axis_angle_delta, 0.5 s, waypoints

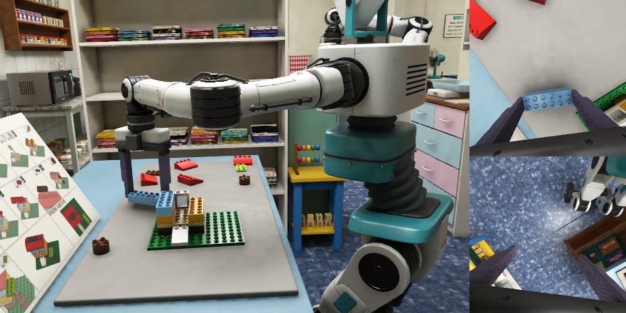R 341 -377 1080, 0 0 -100, 0 100 0, 128. L 418 480 888, 0 0 -100, -96 -28 0, 95. Base. Camera -353 1082 1222, 61 -75 -25, -78 -62 -3

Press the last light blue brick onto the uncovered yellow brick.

right position: 0.0 0.0 0.0
left position: -5.3 0.5 8.1; rotation: 0.01 0.01 -1.00 18.9; gripper: 8.5
base: 0.0 0.0 0.0
